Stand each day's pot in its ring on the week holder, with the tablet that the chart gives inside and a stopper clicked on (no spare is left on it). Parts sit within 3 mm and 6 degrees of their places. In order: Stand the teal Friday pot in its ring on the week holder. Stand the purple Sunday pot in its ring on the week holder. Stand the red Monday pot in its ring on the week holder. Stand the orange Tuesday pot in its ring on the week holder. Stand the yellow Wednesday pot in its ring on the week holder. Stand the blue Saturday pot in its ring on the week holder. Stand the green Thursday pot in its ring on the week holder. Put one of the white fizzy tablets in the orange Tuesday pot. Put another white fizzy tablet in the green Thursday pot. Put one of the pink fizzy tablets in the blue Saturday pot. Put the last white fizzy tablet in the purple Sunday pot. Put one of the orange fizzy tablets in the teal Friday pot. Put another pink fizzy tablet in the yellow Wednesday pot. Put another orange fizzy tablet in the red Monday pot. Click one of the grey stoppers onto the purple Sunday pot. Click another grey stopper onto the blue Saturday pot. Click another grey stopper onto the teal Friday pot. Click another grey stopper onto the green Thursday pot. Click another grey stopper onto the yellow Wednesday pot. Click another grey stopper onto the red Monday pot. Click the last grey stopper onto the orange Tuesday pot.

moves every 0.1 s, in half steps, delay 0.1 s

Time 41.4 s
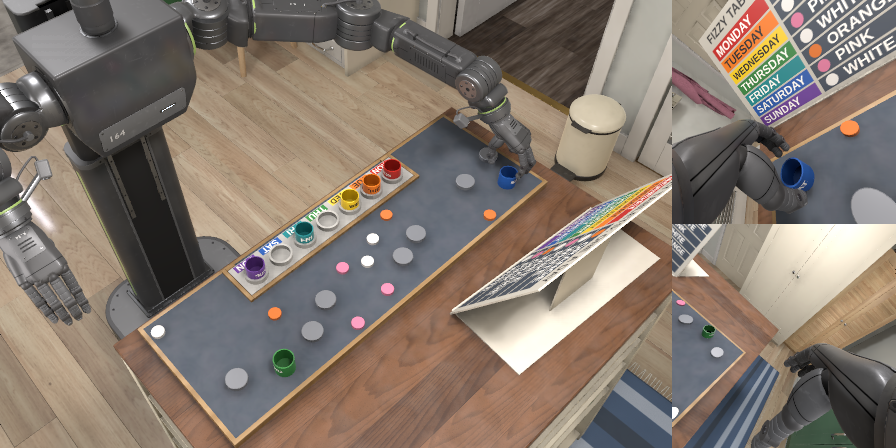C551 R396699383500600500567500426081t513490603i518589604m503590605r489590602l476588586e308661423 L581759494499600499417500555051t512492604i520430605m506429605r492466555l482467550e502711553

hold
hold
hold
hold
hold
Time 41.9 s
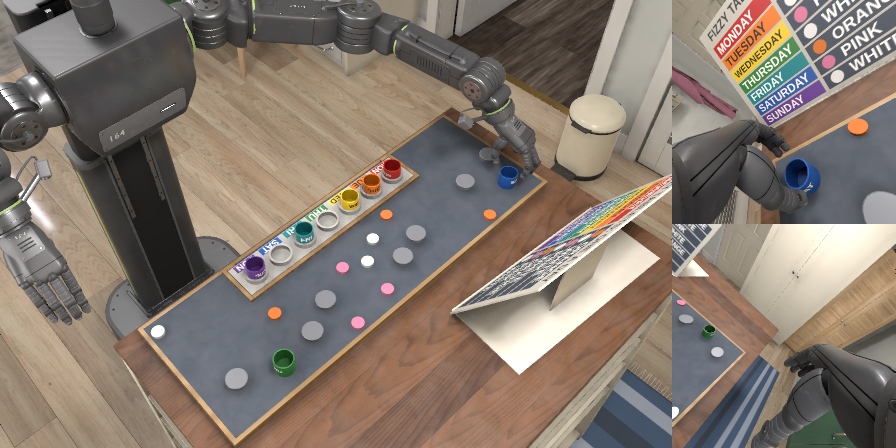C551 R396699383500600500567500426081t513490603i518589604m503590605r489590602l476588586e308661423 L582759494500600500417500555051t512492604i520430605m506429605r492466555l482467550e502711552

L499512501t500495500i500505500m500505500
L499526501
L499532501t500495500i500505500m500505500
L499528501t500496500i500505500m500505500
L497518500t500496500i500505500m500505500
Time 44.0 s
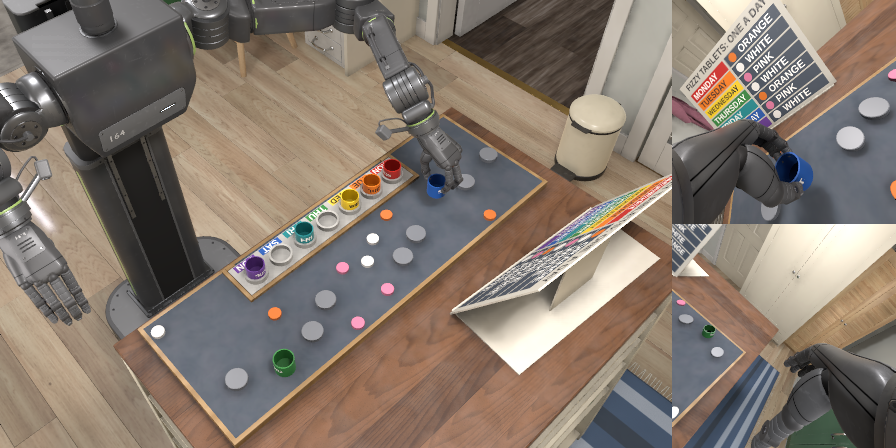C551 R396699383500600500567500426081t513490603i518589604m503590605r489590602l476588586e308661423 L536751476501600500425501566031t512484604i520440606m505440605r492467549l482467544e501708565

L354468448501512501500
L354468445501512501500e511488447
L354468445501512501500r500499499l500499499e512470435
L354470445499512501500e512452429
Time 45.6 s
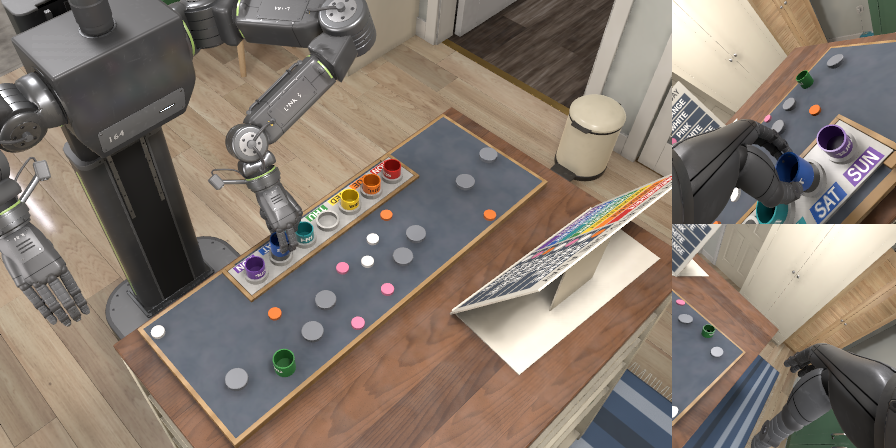C551 R396700383500600500567500426081t513490603i518589604m503590605r489590602l476588586e308661423 L464758447501600500441500581031t512484604i521440606m506440606r491464547l482465542e498690520

hold
hold
L500498503t503481496m499509497
hold
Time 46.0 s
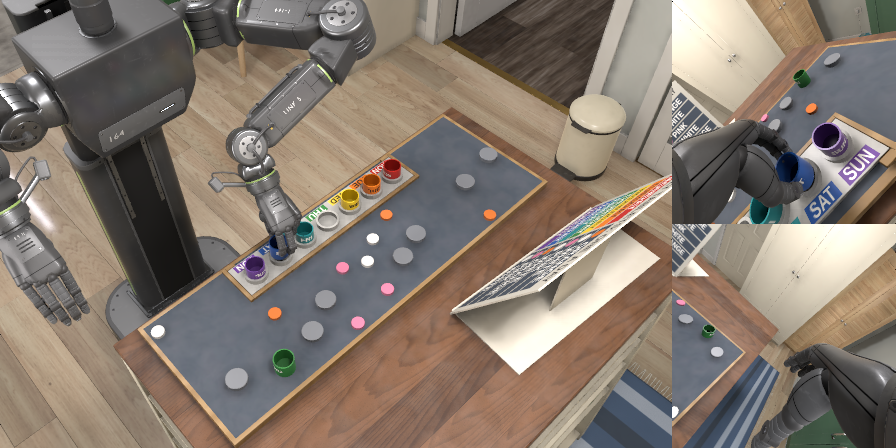C551 R396700383500600500567500426081t513490603i518589604m503590605r489590602l476588586e308661423 L463759447500600500442500581031t512484604i521440606m506440606r491464547l482465542e498690520

L501500501
L503502503
L503508503
L500512503
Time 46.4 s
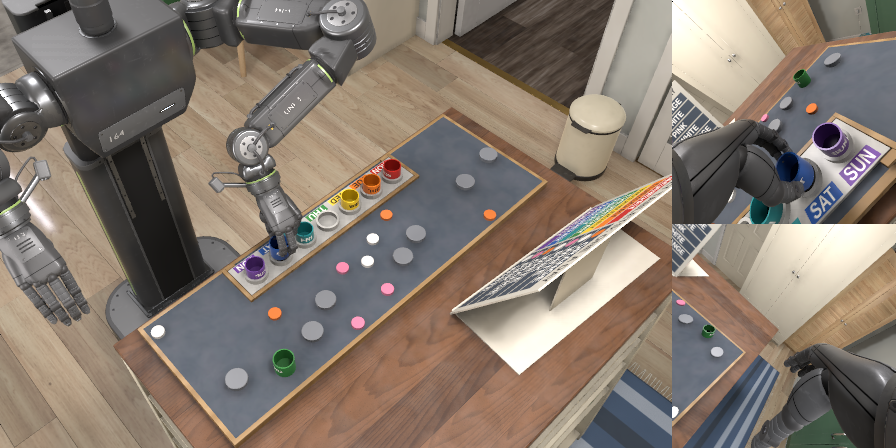C551 R396700383500600500567500426081t513490603i518589604m503590605r489590602l476588586e308661423 L464760447500600500442500582031t513484604i521440606m505440605r491464547l482465542e498690520

L500516503
L500518503
L500514503
hold
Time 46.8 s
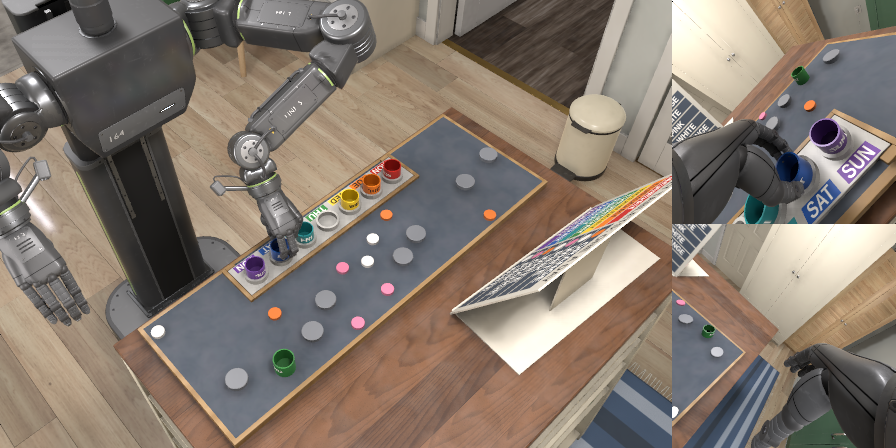C551 R396700383500600500567500426081t513490603i518589604m503590605r489590602l476588586e308661423 L464762447500600500442500582031t513484604i521440606m505440605r491464547l482465542e498692520

hold
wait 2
Lt500490499i499505499m500505499
L500502503t499500500i500501500m500501500
L500500503t500501500i500499500m500499500
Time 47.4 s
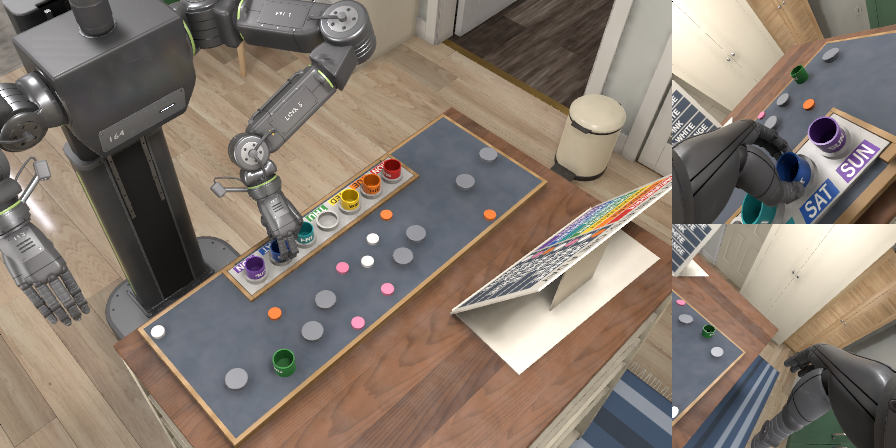C551 R396700383500600500567500426081t513490603i518589604m503590605r489590602l476588586e308661423 L464763447500600500442500582033t513486605i521440606m505440606r491464547l482465542e498692520

Lt500501500i500498500m500498500
L500496503t501501500i500497500m500497500
L500490503t500502500i500497500m500497500
L500474500t500507500i500492500m500492500r500501503l500501503
L500458494500502500500t500506500m500492500
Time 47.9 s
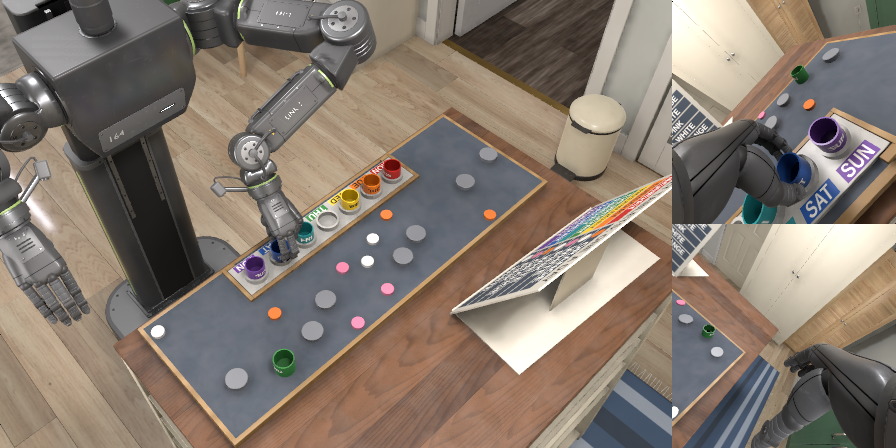C551 R396700383500600500567500426081t513490603i518589604m503590605r489590602l476588586e308661423 L464762447500600500442500581042t513489605i521434606m505435606r491464547l482465543e498692520

L502444469500510500500i499495500r500501506l501502505e491464492
L504438440500520500500t500501500r500501504l500500503e485460481
L506448404500530500500r500500503l500500503e478470460
L507464380500534500500r500500502e472486443
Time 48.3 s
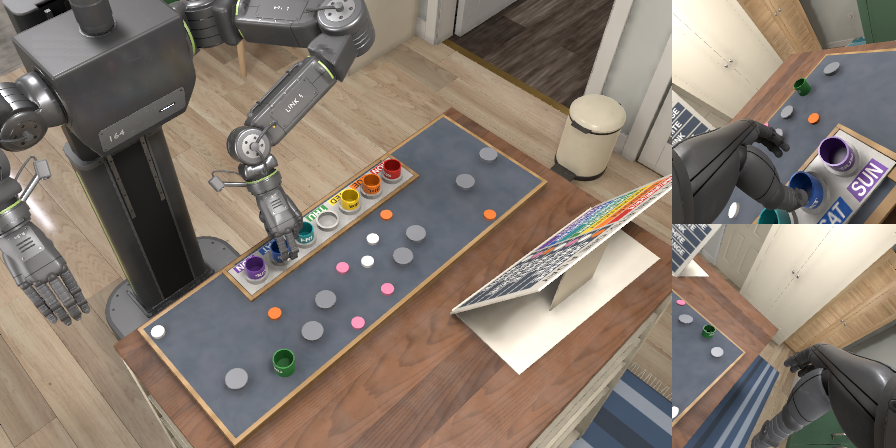C551 R396699383500600500567500426081t513490603i518589604m503590605r489590602l476588586e308661423 L464753439500600501449500586051t513492605i520430606m505429606r491466553l481466548e497686517

L509486365500536500500e465506429
L509504360497536500500r500500501e460520420
L510518358497536500500r500500501l501500501
L510524358497536500500
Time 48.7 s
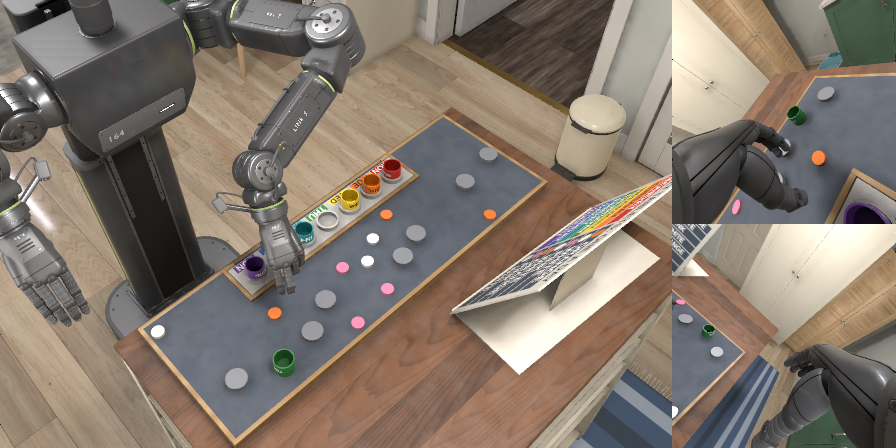C551 R396700383500600500567500426081t513490603i518589604m503590605r489590602l476588586e308661423 L466753418500600502467498594051t513492605i520430606m505429606r491466555l482466549e490688505

L510528358497534500500r500501501
L509528365496532499500l500501501
L507528382496524499500
L506526406
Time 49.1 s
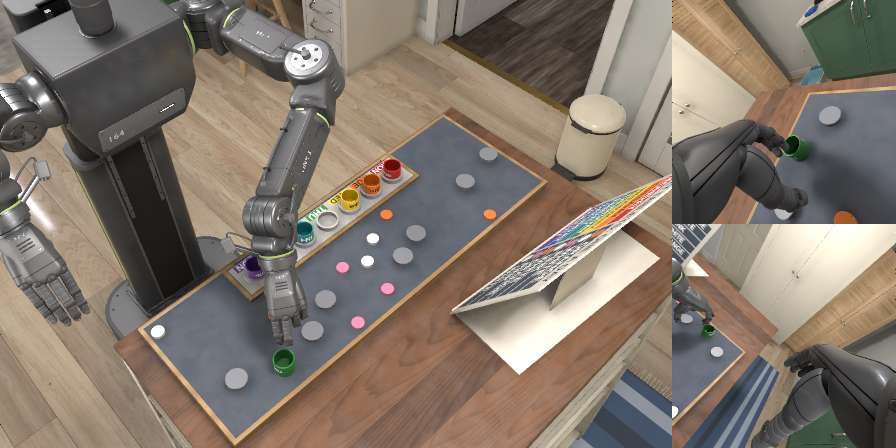C551 R396700383500600500567500426081t513490603i518589604m503590605r489590602l476588586e308661423 L467757396500600502484498599051t513492605i520430606m505429606r491467556l482467550e480697491

L505520442
L503512470
hold
hold
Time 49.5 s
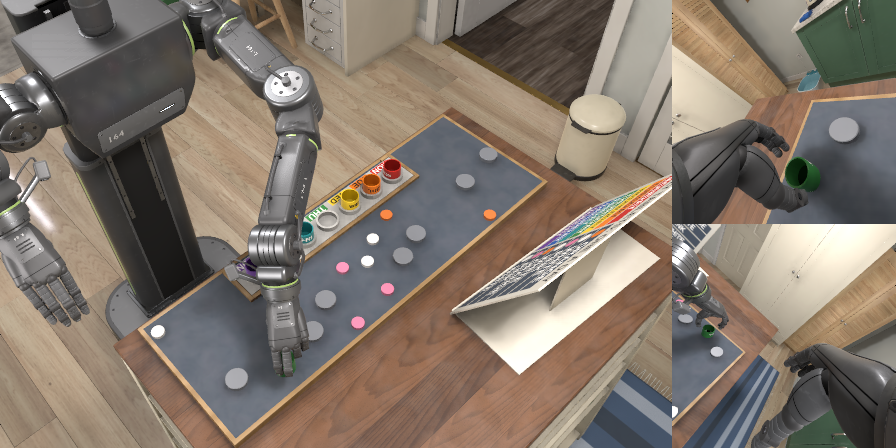C551 R396700383500600500567500426081t513490603i518589604m503590605r489590602l476588586e308661423 L468759388500600501487499599051t513492605i520430606m505429606r491467556l482467550e473702485

hold
hold
L499514504t500498500i500501500m500503500
L497528503499500501500t500496500i500503500m500505500
L499532504i500504500m500505500
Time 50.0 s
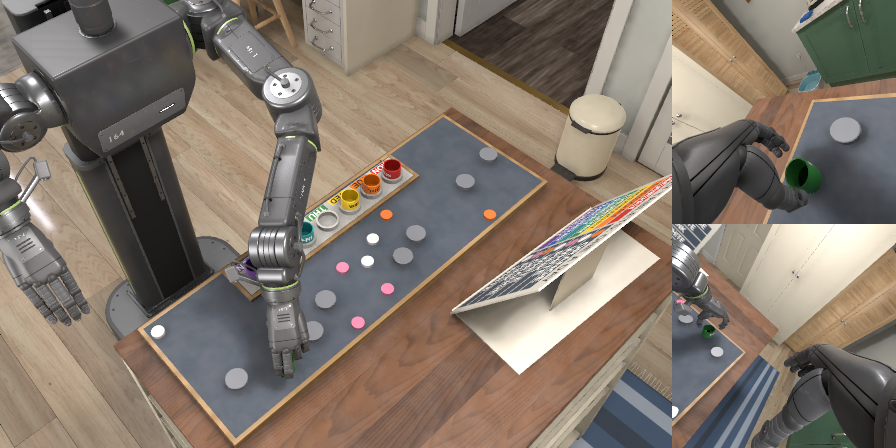C551 R396700383500600500567500426081t513490603i518589604m503590605r489590602l476588586e308661423 L468761388500600500487500599049t513491605i520430606m505431606r491467556l482467550e473703485

L499528504t500496500i500504500m500506500
Lt500496500i500505500m500506500
Lt500496500i500505500m500506500
Lt500496500i500506500m500506500
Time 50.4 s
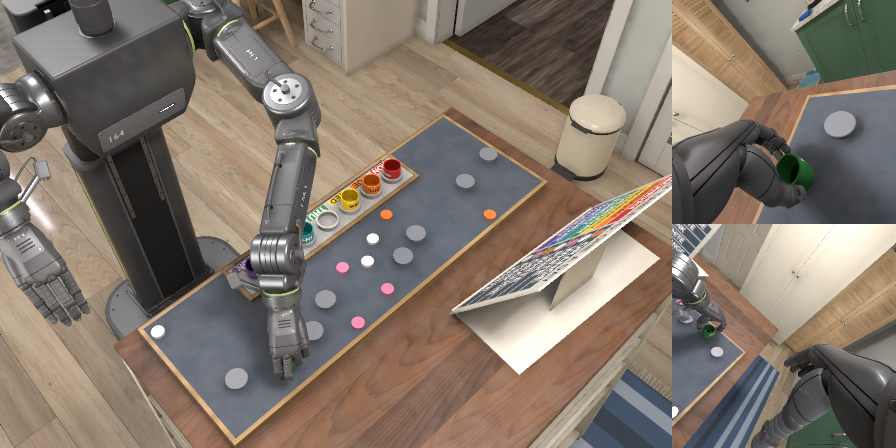C551 R396700383500600500567500426081t513490603i518589604m503590605r489590602l476588586e308661423 L468765388500600500487500599037t513487605i520436606m505438606r491467556l482467550e472706484

Lt499500500i500506500m500501500
Li500507499
L500498506t500496499i500503499m500503499
L502486510t501488498i500504499m500507498r500499498l501500498
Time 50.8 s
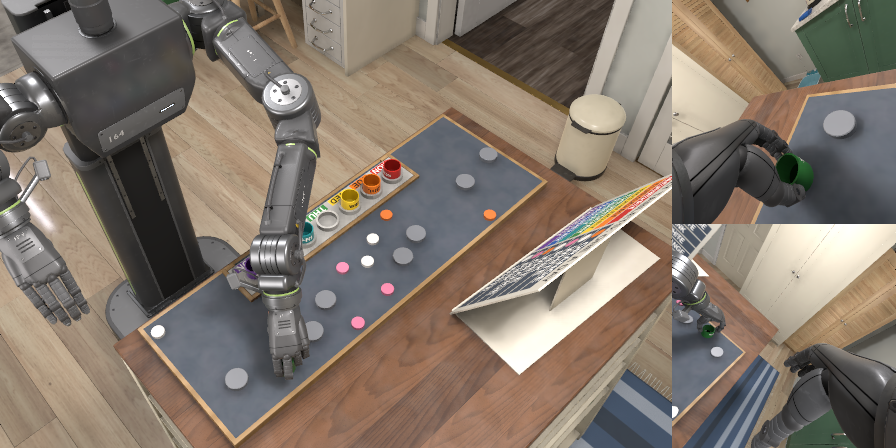C551 R396700383500600500567500426081t513490603i518589604m503590605r489590602l476588586e308661423 L468765388500600500487500599035t512488605i520442606m505440606r491467556l482467550e472706484

L505474521t502486498r500500497e519472512
L510464545t502486498i499505499m500507498l501500498e545460534
L518462574t501486498i499506499r500500498l501500498e567454558
L524460603t501485497i499507498r500500498l501500498e581446580
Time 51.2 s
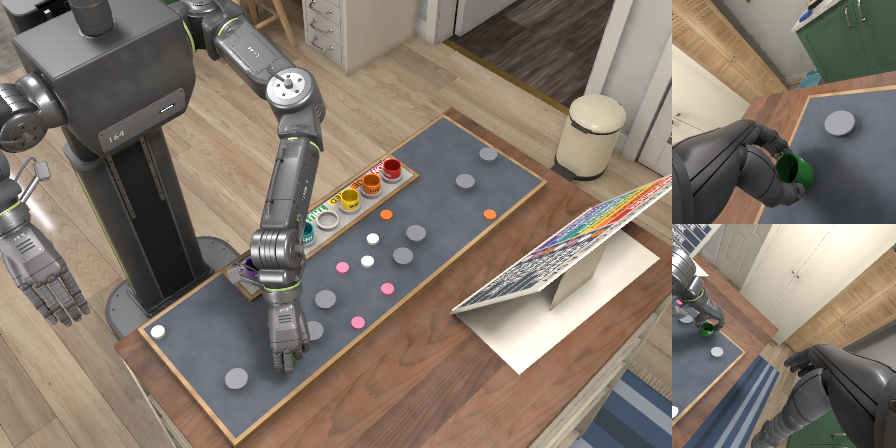C551 R396700383500600500567500426081t513490603i518589604m503590605r489590602l476588586e308661423 L469762391500600500487500599032t513485605i520441606m506441606r492467553l483467548e478700489

L527460622t501483497i499508498m499508497r500500498l500500498e586448598
L531460634t501482496i499509498m499509497r500500498l500500498e584452612
L529462638t501481496m500510497r500500498l500500498e575460618
L531464639r500500498e566462623
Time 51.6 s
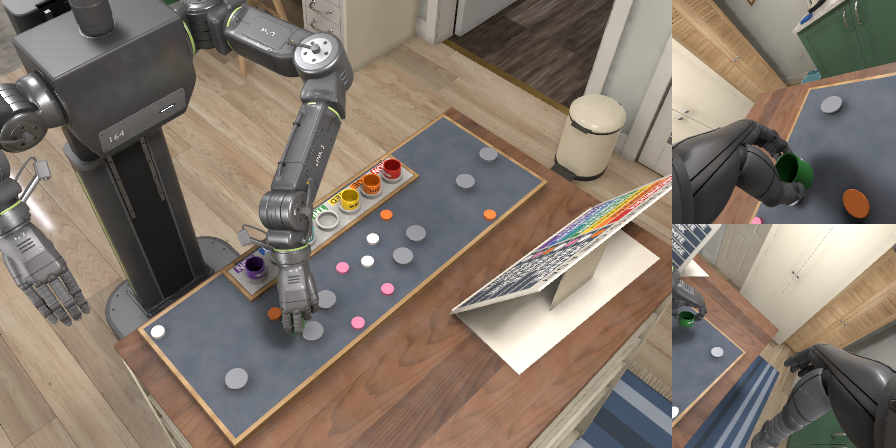C551 R396699383500600500567500426081t513490603i518589604m503590605r489590602l476588586e308661423 L473756409500600499486501599031t513485605i520441605m505441605r492467551l482467546e492692506

L529464641r500499498l500499498
L531464639
L531466639
L531470639
